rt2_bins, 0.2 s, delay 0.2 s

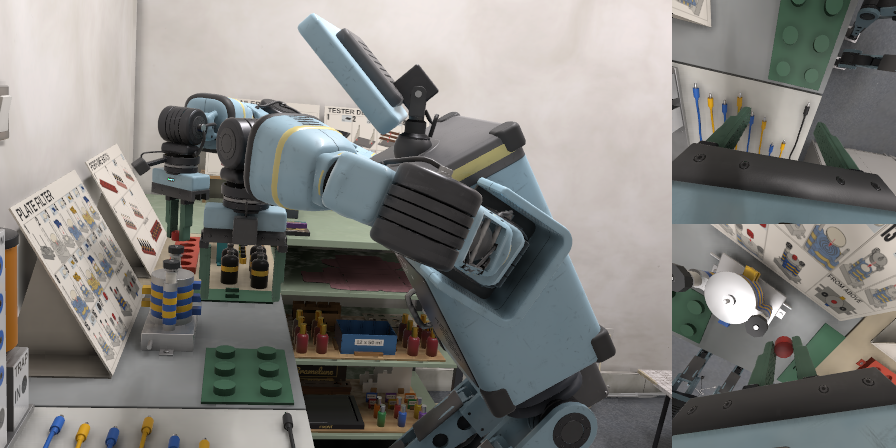R 556 -115 174, 0 -1 -100, 73 -68 1, 24. L 441 273 186, 0 0 -100, -100 1 0, 88. Base. Camera 467 1206 484, -16 -97 -20, -99 14 9

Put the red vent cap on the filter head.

0 128 153 125 128 128 156 217 128 128 128 128 128 128 50 128 128 128
